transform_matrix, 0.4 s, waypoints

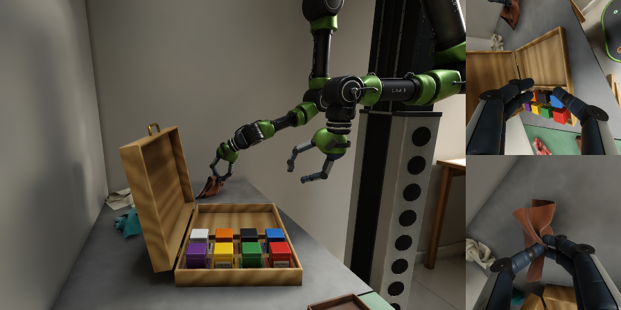R 505 -164 79, 33 -9 -94, -91 25 -34, 0, tips 0 -6 142, 12 7 144, -12 7 144. L 291 192 203, 59 -28 -76, -69 31 -65, 30, tips 0 24 145, 12 -23 146, -12 -23 147. Base. Camera 530 827 399, -8 -97 -22, -100 9 0
right matrix: -0.262 -0.909 0.325 0.505 -0.965 0.245 -0.092 -0.164 0.004 -0.338 -0.941 0.079; gripper: 0.000; thumb: 0.000 -0.006 0.142; index: 0.012 0.007 0.144; middle: -0.012 0.007 0.144
left matrix: -0.419 -0.693 0.586 0.291 -0.908 0.314 -0.278 0.192 0.009 -0.649 -0.761 0.203; gripper: 0.030; thumb: 0.000 0.024 0.145; index: 0.012 -0.023 0.146; middle: -0.012 -0.023 0.147
base: 0.000 0.000 0.000

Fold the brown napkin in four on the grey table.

right matrix: -0.261 -0.897 0.357 0.496 -0.965 0.242 -0.098 -0.162 0.002 -0.370 -0.929 0.073; thumb: 0.000 0.003 0.138; index: 0.012 0.001 0.142; middle: -0.012 -0.001 0.141
left middle: -0.012 -0.022 0.147
